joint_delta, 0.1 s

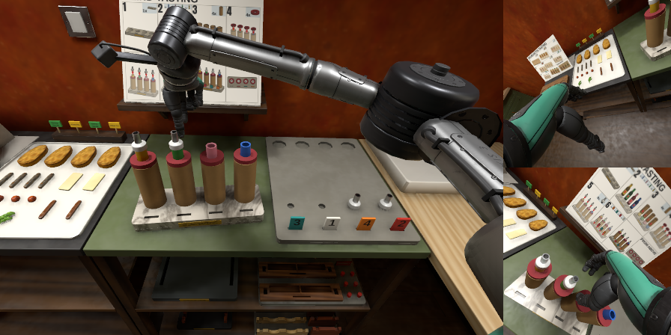R joints 99 26 -84 80 58 -80 64, 634 -73 267, 2 1 -100, 99 -16 2, 46, tips 15 16 124, 25 77 126, 6 77 125, -10 41 60, -21 40 54. L joints 79 99 -66 126 78 -62 32, 431 370 241, 0 0 -100, -100 0 0, 96, tips 15 12 123, 21 -106 124, 4 -106 125, -13 -107 122, -28 -104 102. Torso joints 271. Base. Head -22 33. Camera 126 -32 537, 72 -31 -62, -37 -93 4

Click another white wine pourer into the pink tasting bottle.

R520581503567526489485503t500498500i500501500m500502500r500499503l500500503 L500500500501500499501500 B500500500 E501499
